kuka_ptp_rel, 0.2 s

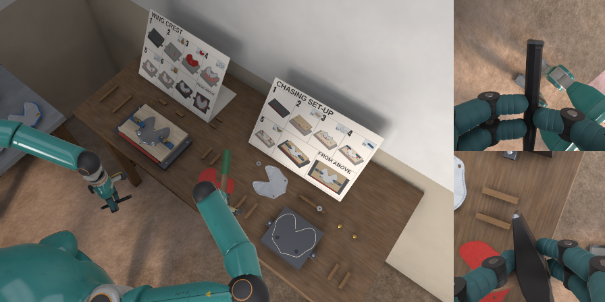R joints 110 98 -105 123 86 -72 -131, 407 -395 138, 15 -16 -98, -99 2 -15, 19, tips 0 -18 146, 12 14 146, -12 21 148. L joints 115 39 -100 109 112 -58 124, 348 -17 101, -16 -13 -98, -74 -64 20, 4, tips 0 12 129, 12 -9 130, -12 -9 130. Torso joints 468. Base. Camera 60 -524 1266, 44 14 -88, 27 -96 -2

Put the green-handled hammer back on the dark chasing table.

R: PTP_REL {A1 -1.10, A2 5.63, A3 0.69, A4 1.19, A5 10.34, A6 -3.28, A7 0.54}
R: GRIP(3.7)
L: PTP_REL {A1 -0.03, A2 -0.02, A3 0.02, A4 -0.06, A5 0.01, A6 -0.03, A7 -0.05}
L: GRIP(0.0)
